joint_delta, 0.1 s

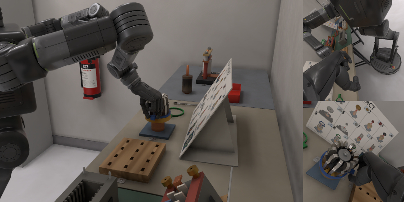R joints 109 20 -126 110 65 -83 135, 466 -135 996, 5 -3 -100, 75 -66 6, 11, tips 15 28 124, 15 65 125, 7 43 73, -10 40 65, -21 39 59. L joints 92 54 -76 108 129 -88 -63, 339 172 1152, 0 0 -100, 51 86 0, 30, tips 16 -16 107, 16 -78 108, 6 -43 74, -10 -40 66, -21 -39 59. Torso joints 376. Base. Camera 18 -1015 1430, 42 84 -36, 89 -45 -1

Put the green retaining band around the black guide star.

R510515499524499495504502t500499500i500502500m499500501r500500501l501500500 L500500500501500500500501t500500500i500500500m500500499r500500500l500500500 B500500500
